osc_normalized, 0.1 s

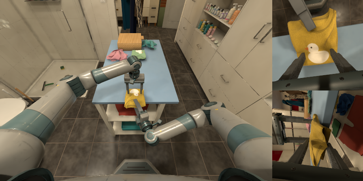R 534 4 5, 92 34 -16, -17 0 -98, 61. L 632 10 22, 0 -1 -100, 0 100 -1, 84. Base. Head 0 50. Camera 133 0 638, 64 0 -77, 0 -100 0

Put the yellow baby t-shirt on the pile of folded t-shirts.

[0.000, 0.001, 0.004, 0.000, 0.000, 0.000, 0.08, 0.000, 0.000, 0.000, 0.000, 0.000, 0.000, -0.32, 0.000, 0.000, 0.000, 0.000, 0.000]
